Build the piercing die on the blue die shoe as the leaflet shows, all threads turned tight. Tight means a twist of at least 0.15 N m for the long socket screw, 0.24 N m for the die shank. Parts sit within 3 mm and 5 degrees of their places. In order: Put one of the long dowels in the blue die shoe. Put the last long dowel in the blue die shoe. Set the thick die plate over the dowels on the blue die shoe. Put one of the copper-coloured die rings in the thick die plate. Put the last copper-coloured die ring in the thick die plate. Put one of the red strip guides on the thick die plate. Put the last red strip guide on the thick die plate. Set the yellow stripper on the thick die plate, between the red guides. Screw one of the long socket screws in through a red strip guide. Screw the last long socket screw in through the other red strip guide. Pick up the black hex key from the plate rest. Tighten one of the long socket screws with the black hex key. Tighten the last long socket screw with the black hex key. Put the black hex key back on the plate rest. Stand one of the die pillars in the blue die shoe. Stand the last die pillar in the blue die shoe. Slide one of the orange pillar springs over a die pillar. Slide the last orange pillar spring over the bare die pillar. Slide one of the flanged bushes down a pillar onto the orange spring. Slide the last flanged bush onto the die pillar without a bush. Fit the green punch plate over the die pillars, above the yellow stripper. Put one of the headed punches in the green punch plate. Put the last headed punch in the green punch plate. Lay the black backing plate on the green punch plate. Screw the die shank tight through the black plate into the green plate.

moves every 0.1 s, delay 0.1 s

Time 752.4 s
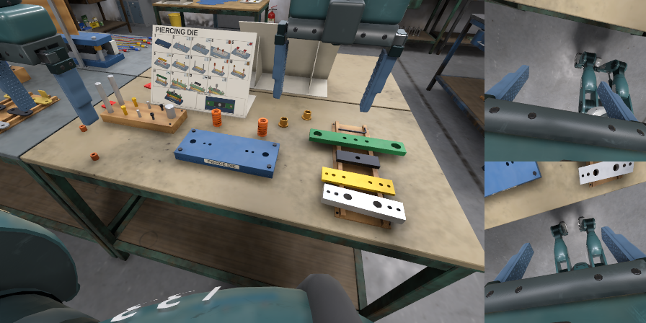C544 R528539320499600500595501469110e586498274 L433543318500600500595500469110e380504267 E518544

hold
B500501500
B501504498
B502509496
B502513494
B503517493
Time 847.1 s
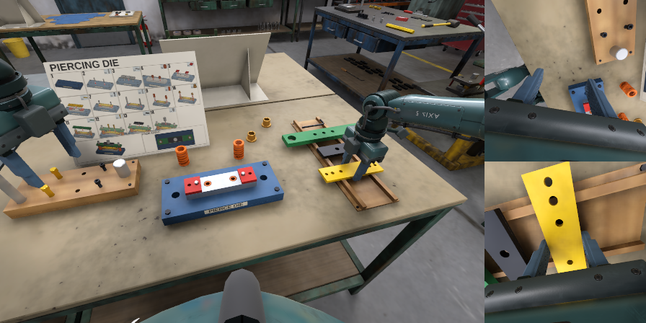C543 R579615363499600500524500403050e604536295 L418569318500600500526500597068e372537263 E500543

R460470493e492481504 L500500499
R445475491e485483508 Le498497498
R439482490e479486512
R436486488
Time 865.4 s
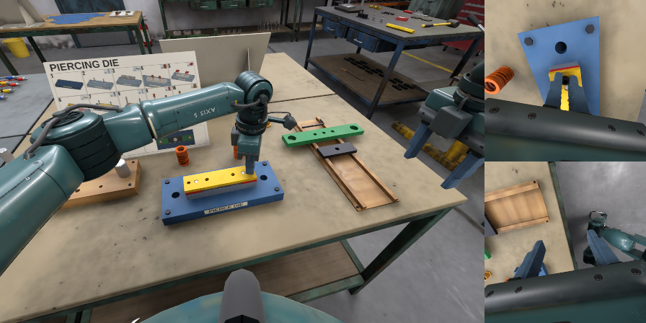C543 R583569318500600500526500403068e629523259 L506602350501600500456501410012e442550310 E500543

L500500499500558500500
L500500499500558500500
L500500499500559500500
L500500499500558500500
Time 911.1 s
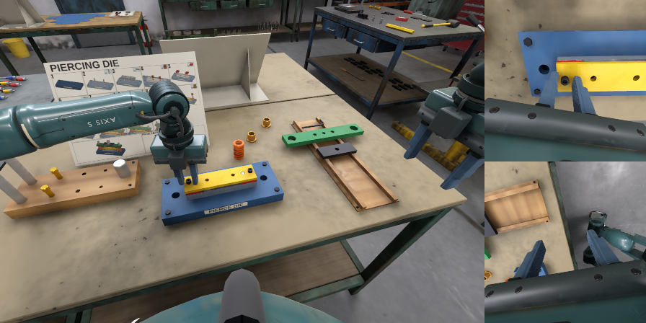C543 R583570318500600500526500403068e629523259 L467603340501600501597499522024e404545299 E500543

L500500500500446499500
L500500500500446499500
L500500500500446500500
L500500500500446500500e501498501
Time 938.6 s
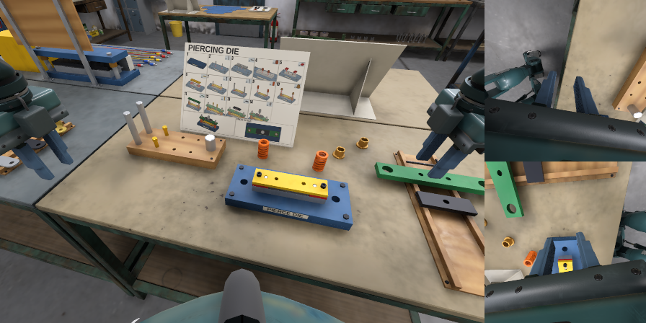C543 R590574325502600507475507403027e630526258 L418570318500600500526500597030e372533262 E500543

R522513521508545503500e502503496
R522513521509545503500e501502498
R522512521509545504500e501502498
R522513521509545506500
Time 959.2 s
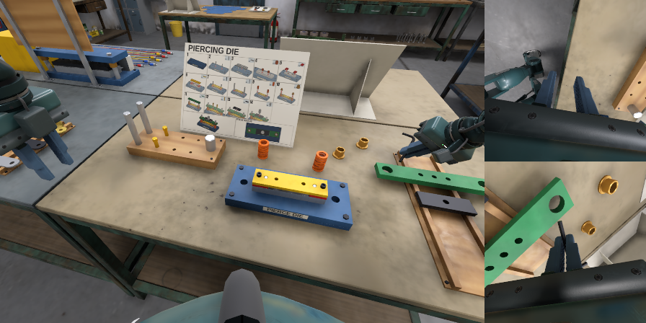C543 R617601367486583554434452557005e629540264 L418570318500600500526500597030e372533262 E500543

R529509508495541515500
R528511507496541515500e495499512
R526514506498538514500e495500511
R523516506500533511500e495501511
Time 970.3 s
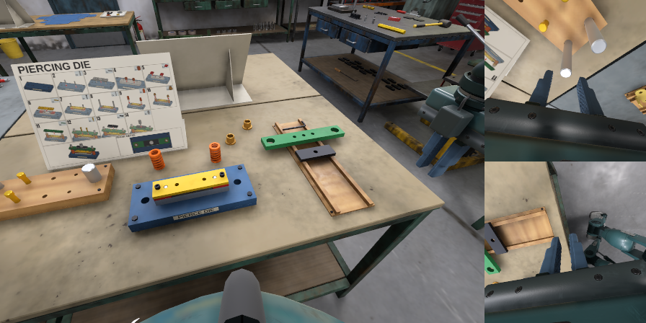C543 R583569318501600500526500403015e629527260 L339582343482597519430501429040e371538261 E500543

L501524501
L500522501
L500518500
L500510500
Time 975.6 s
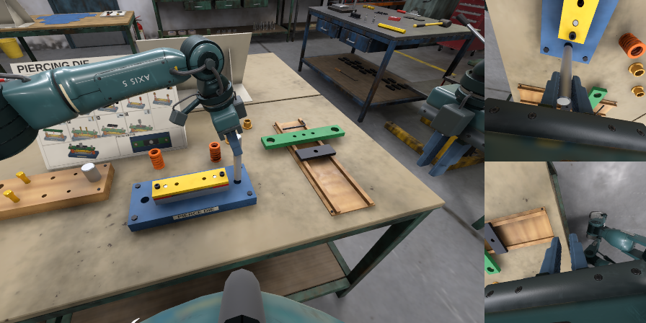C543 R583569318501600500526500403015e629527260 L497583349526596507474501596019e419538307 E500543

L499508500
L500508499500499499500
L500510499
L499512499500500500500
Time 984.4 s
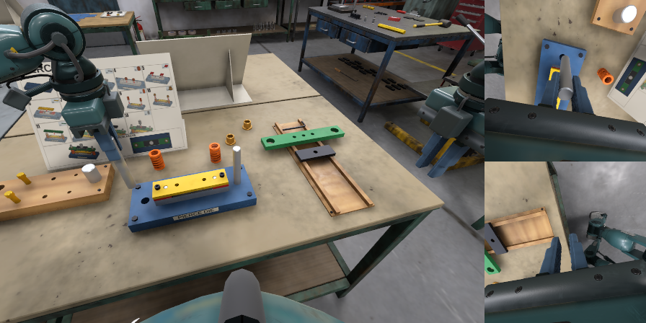C543 R583569318501600500526500403015e629527260 L438576333500600501472499596019e384536283 E500543

L502522500500501500500
L500512500
L499504499
hold
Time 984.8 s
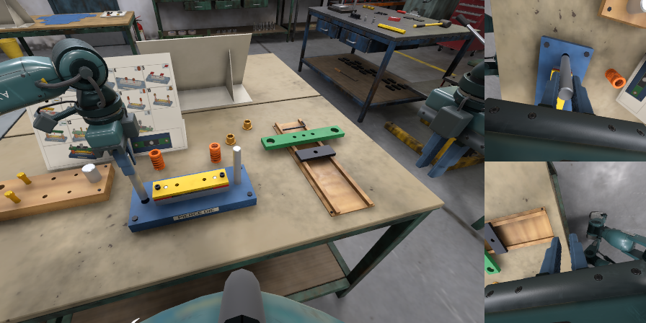C543 R583569318501600500526500403015e629527260 L440584333500600501473500596019e384538283 E500543

hold
L500502501500499500500
L499506501
L500508500
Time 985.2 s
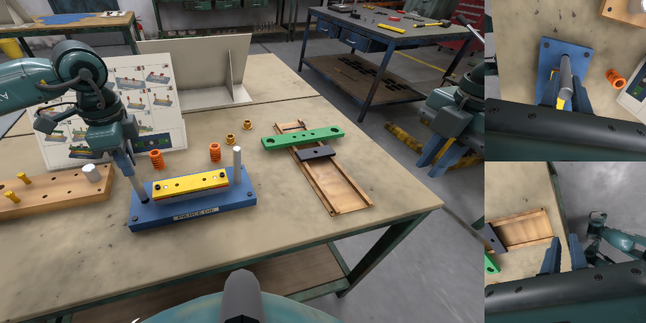C543 R583569318501600500526500403015e629527260 L439586333501600501472500596019e384539283 E500543

L500508499
L500510499
L500512500
L500511500
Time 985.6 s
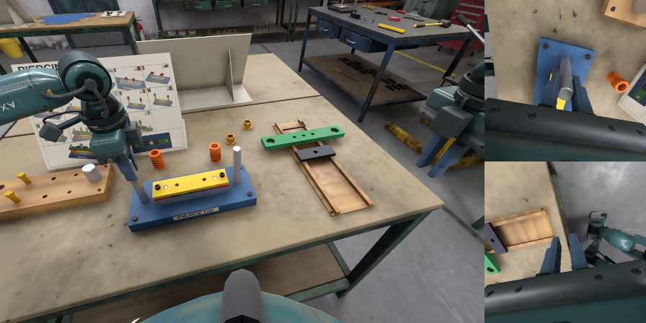C543 R583569318501600500526500403015e629527260 L439590333500600501472499596019e384540283 E500543

L500508500
hold
hold
hold
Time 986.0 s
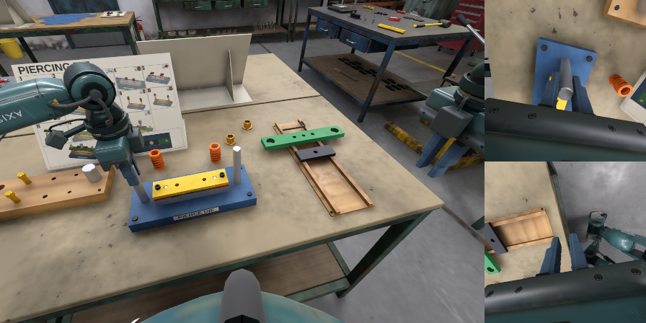C543 R583569318501600500526500403015e629527260 L439592333500600501472500596019e384541283 E500543

L500502500500500500518
hold
hold
hold
L500500500
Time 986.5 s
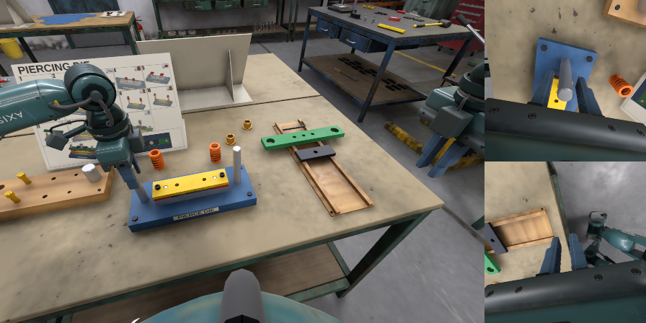C543 R583569318501600500526500403015e629527260 L439593333500600501472500596037e384541283 E500543

hold
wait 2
L500490500500500500517
L500479500
L500467501
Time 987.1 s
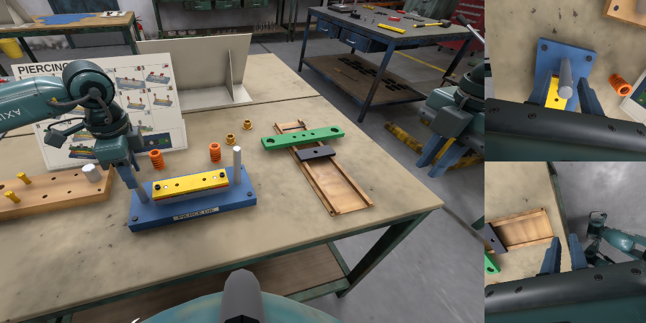C543 R583569318501600500526500403015e629527260 L439589333500600501472499596051e384540283 E500543

L500462503e502484502
L499467513e507483507
L498478525
L496499540
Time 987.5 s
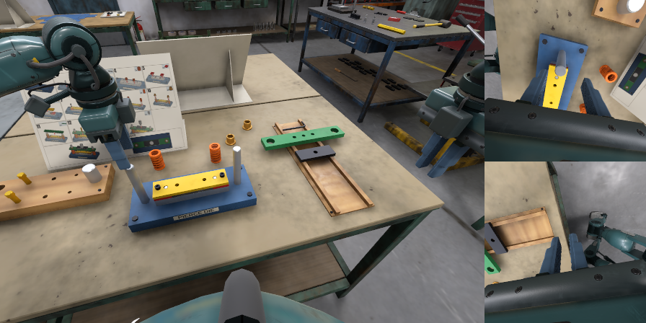C543 R583569318501600500526500403015e629527260 L439575340501600501472500596054e387534286 E500543

L495518550
L495534551
L495541548
L496542542
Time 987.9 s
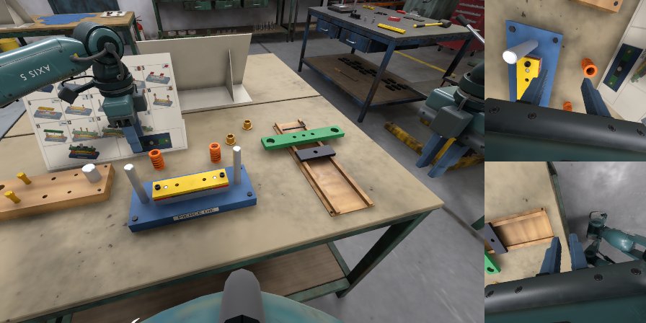C543 R583569318501600500526500403015e629527260 L437587359501600500472500596054e397538295 E500543

L496539536
L497530527501501500500
L498520517
L499510509
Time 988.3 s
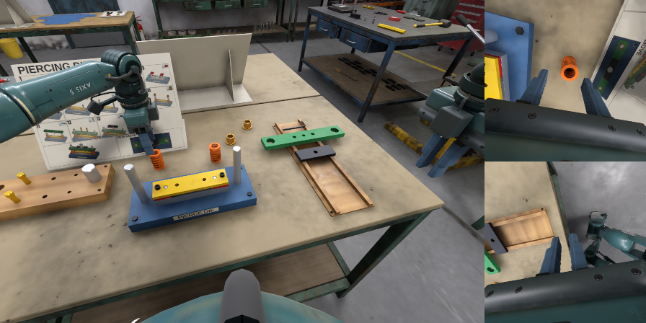C543 R583569318501600500526500403015e629527260 L436599371501600500473500596054e407543301 E500543

hold
hold
hold
L500510500
L500518500
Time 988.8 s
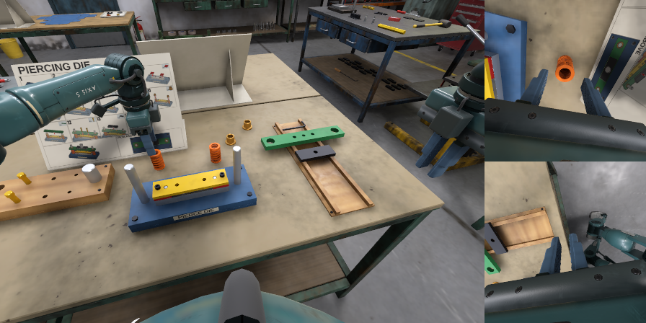C543 R583569318501600500526500403015e629527260 L436600371501600501473500596054e407545302 E500543

L500522499
L501518500
L501511500
hold
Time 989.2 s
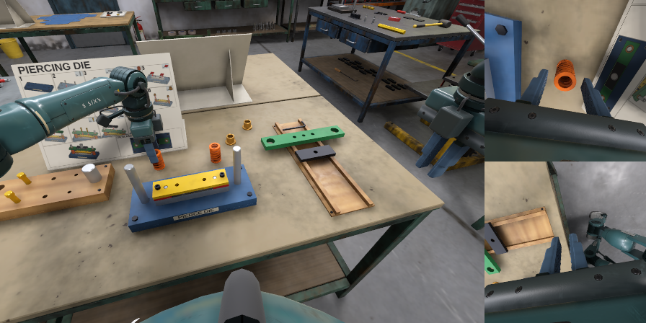C543 R583569318501600500526500403015e629527260 L436608371501600501473500596054e408548302 E500543

hold
hold
L500500500500501500460
L500500500500501500460
L500500500500500500460
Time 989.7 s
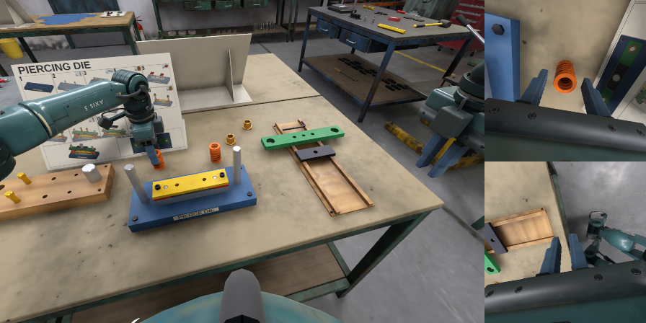C543 R583569318501600500526500403015e629527260 L436609371501600501474500596046e408548302 E500543

L500500500500500500460
L500500500500500500467
hold
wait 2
L500489498
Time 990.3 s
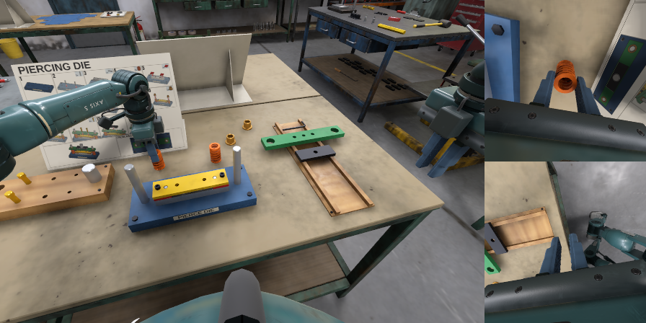C543 R583569318501600500526500403015e629527260 L436609371501600501474500596033e408548302 E500543

L500475495
L501459486
L502449474
L503443464
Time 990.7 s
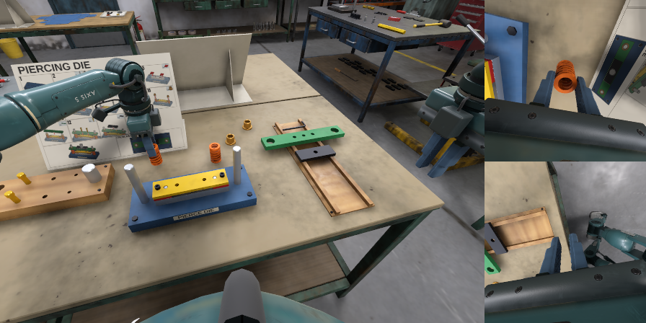C543 R583569318501600500526500403015e629527260 L436597367501600501474499596033e402541298 E500543

L504443459
L504445455
L504449453499499500500
L503463455e481485481
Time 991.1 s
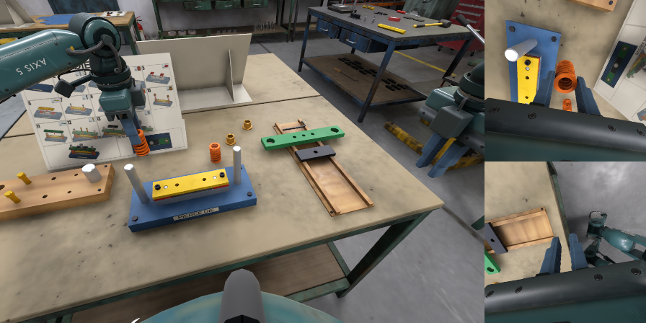C543 R583569318500600500526500403015e629527260 L438574350501600501474499596033e391533290 E500543

L503478460e483490482
L503495469
L502506479
L502508489
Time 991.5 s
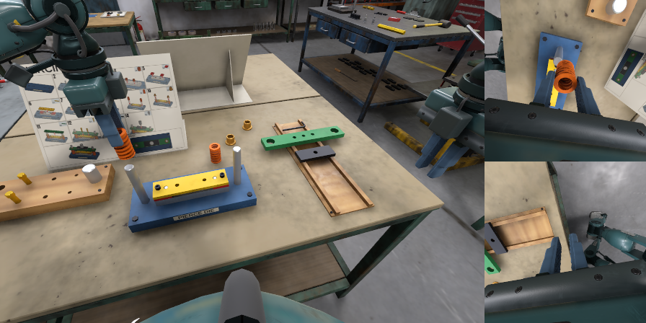C543 R583570318501600500526500403015e629527260 L439567335501600501473499596033e386532284 E500543

hold
hold
L500500500
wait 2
L500504500
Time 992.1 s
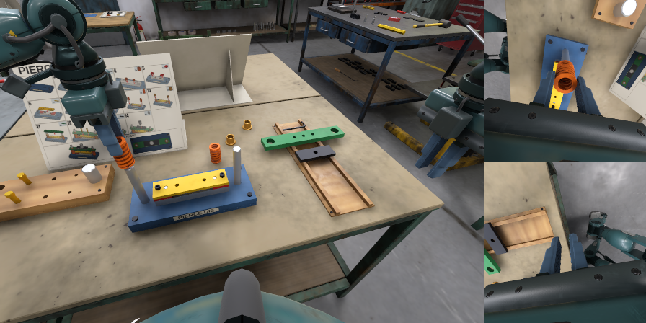C543 R583570318501600500526500403015e629527260 L439569333501600500473500596033e385532284 E500543

L500508501
L500510501
L500511500501500499500
L501518499
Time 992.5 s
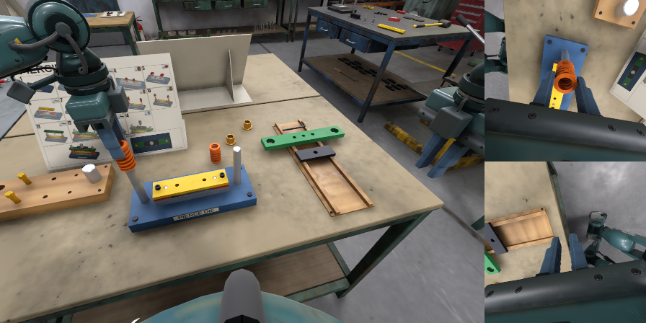C543 R583570318501600500526500403015e629527260 L439572333501600500473500596033e385534283 E500543

L500525500
L500531500
L500534500
L501534500
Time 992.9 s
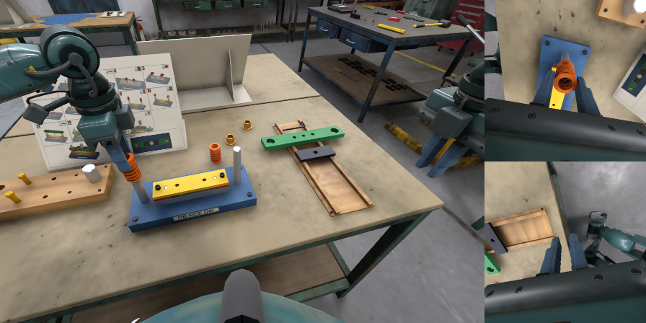C543 R583570318501600500526500403015e629527260 L439585333501600501473499596033e384539282 E500543

L501534500
L500532500
L500528500
L500521500
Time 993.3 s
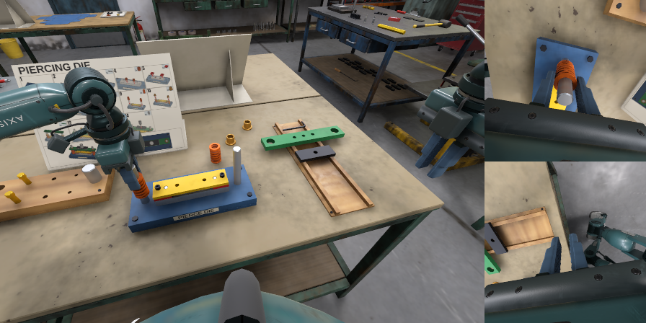C543 R583570318501600500526500403015e629527260 L439597333501600501473499596033e383544282 E500543

L501513500
L501505500500500500500
hold
hold
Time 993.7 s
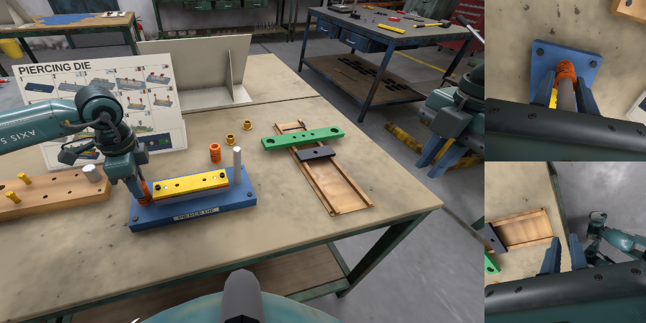C543 R583570318501600500526500403015e629527260 L439602333501600501473499596033e384545282 E500543

L500502500500500500518
hold
hold
hold
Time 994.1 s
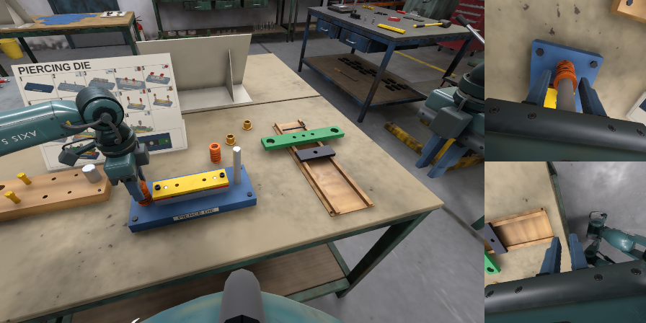C543 R583570318501600500526500403015e629527260 L439602333501600501473499596051e384545282 E500543

hold
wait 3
L500491500e499492500
L500480500
L500468500
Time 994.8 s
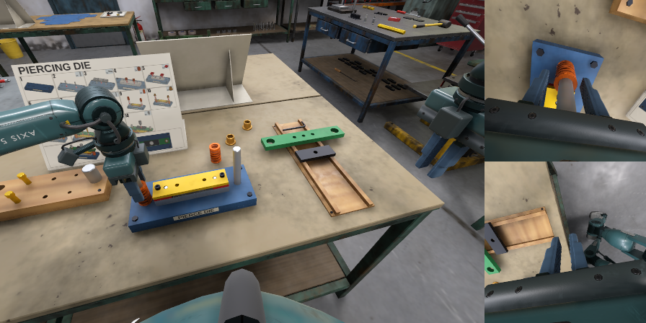C543 R583569318501600500526500403015e629527260 L439599333501600501473499596051e384542282 E500543

L501462500
L500460501
L499461500500501500500
L492465495500506500500
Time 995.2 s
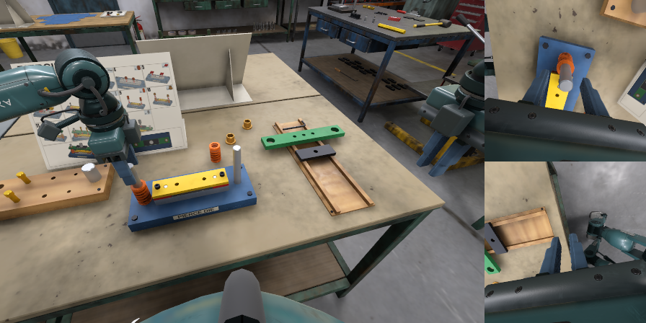C543 R583569318501600500526500403015e629527260 L439581333501600501473499596051e384536283 E500543

L483470488499512500500
L472478480499519500500
L465484476499524500500
L464490475499525501500
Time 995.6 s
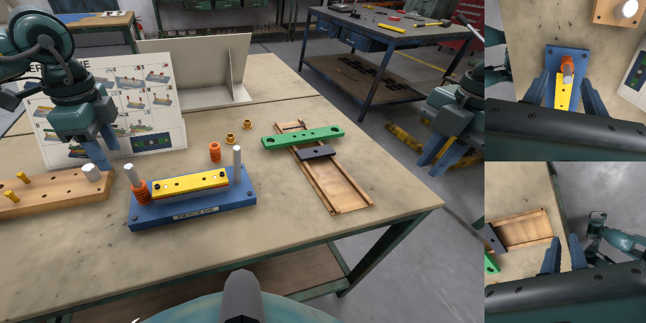C543 R583569318501600500526500403015e629527260 L429571326501600501498499600051e377534274 E500543

L468493477499523501500
L476495483500518500500
L484497489500511500500
L492499495499505500500
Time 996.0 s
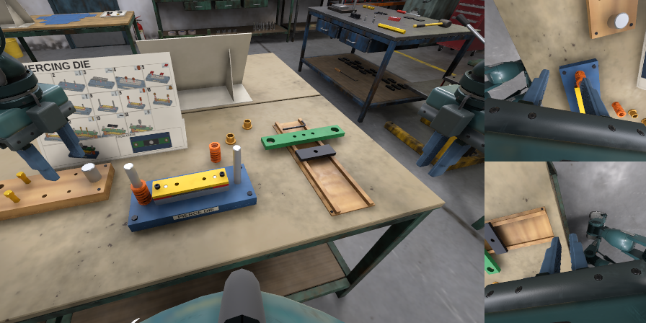C543 R583569318501600500526500403015e629527260 L419569319501600501523499597051e372535263 E500543

L498500499499502500500
hold
hold
B500500501
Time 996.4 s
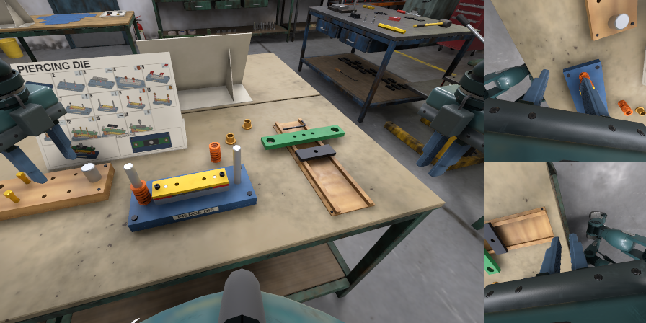C543 R583569318501600500526500403015e629527260 L418569318501600500526500597051e372535263 E500543

L500500500 B500500506
B500500516
B500500529
B500500541
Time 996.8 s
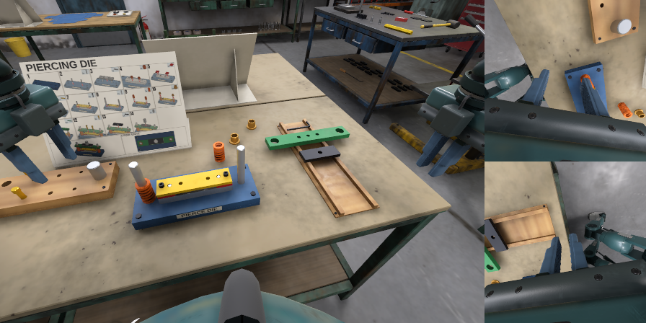C543 R583569318500600500526500403015e629527260 L418569318501600500526500597051e372535263 E500543

B500500551
B500500560
B500500567
B500500574
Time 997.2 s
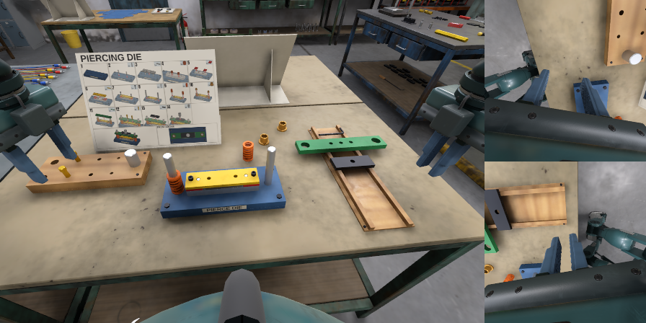C543 R583569318501600500526500403015e630527257 L418569318501600500526500597051e373535266 E500543

B500500579
B500500580
B500500580
B500500579
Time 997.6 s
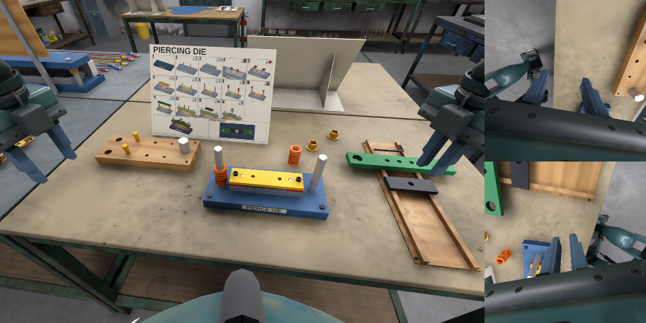C543 R583569318501600500526500403015e629527260 L418569318501600500526500597051e372535262 E500543

B500500576
B500500570
B500500564
B500500555
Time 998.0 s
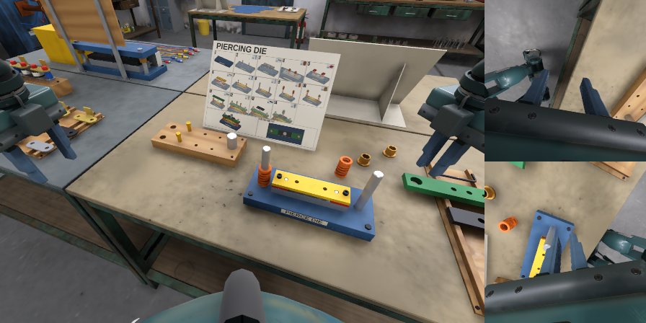C543 R583569318501600500526500403015e630527258 L418569318501600500526500597051e373535265 E500543

B500500546
B500500535
B500500523
B500500511
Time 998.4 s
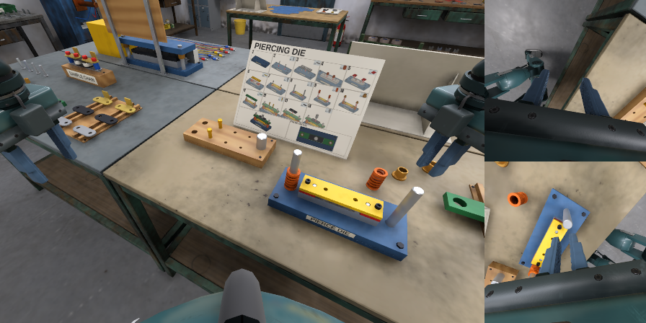C543 R583569318501600500526500403015e629527260 L418569318501600500526500597051e372535263 E500543

hold
hold
hold
hold
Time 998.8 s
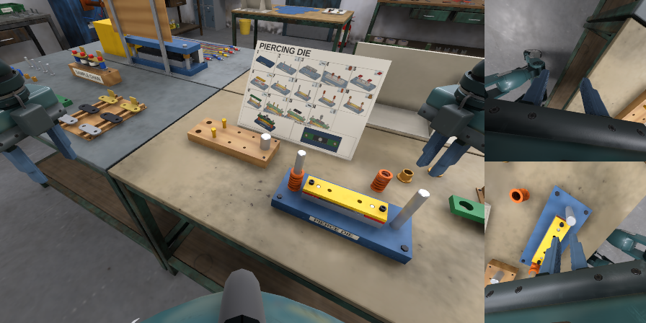C543 R583569318501600500526500403015e629527260 L418569318501600500526500597051e372535263 E500543

R503505508500502500539
R507511518500504500500
R512522530500506500500
R514530538501508501500
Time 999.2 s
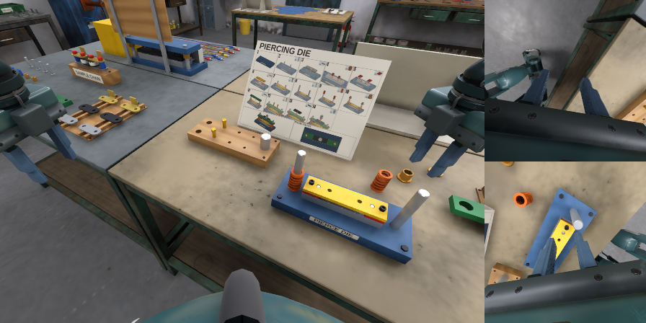C543 R586573325500600500521500402040e628527264 L418569318501600500526500597051e372535263 E500543

R516538542501510501500
R517543543501510500500
R516544539501509500500
R513540534501508500500e487507522
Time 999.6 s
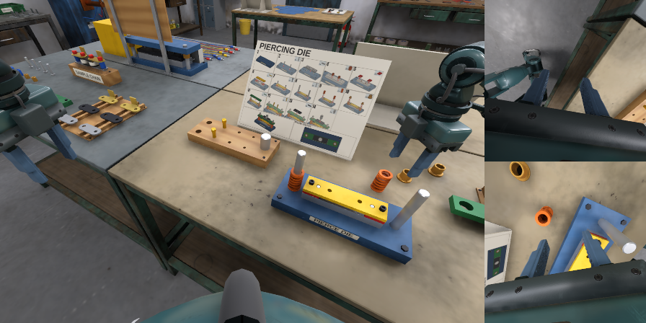C543 R592590342499600500507500400054e623531273 L418569318501600500526500597051e372535263 E500543

R510530525501506500500
R506520517
R503510508501502500500
hold
